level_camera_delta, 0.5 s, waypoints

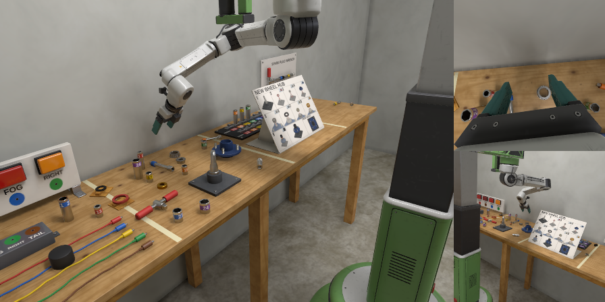R -292 423 1256, -49 79 37, 59 -1 81, 76. Base. Camera 567, -2 40 92, 100 5 0

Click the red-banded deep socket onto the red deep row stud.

R411518393497479498500 B500500500
